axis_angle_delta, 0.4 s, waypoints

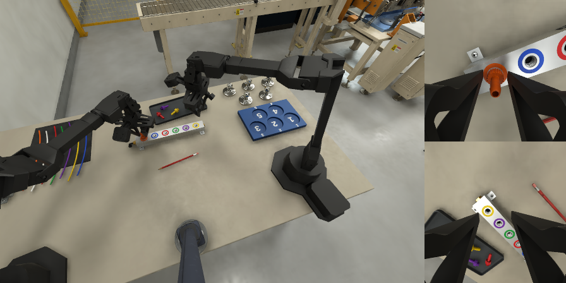R 377 -181 154, 0 0 -100, -74 67 0, 38. L 438 58 50, 0 0 -100, -51 -86 0, 28. Camera -94 -29 657, 52 -23 -82, -40 -92 0

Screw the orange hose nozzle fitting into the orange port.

right position: 0.0 0.0 0.0; rotation: 0.75 0.00 -0.66 0.1
left position: 0.0 -0.1 -0.1; rotation: -0.01 0.00 1.00 24.8; gripper: 2.8
